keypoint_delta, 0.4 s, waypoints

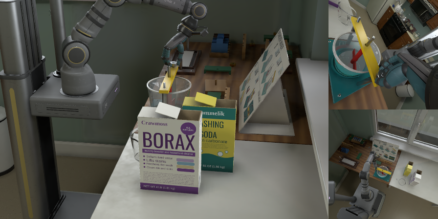R 27 644 1796, 0 100 0, -93 0 -37, 21, tips 11 22 104, 18 54 105, 4 57 105. Base. Camera 821, -1 42 91, 100 1 0

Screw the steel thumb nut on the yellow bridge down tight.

R500500502492501520510501480t499497500i500503500m500502500 B500500500
